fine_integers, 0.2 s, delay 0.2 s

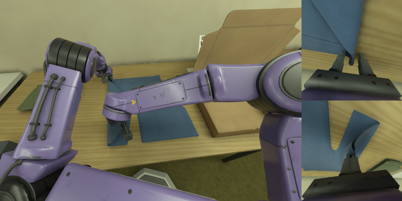R 338 203 105, 28 31 -91, -75 67 0, 4. L 651 429 22, 33 11 -94, -32 95 0, 42. Base. Head 12 52. Camera 124 16 547, 60 13 -79, 21 -98 0
33778,20314,10539,-11184,24992,2418,365,65056,42928,2161,-4544,27552,748,4200,0,0,0,2089,9074

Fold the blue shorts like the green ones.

33764,20305,10552,-11169,25000,2415,329,65108,42787,2215,-4544,27545,742,4200,1,0,-2,2071,9078
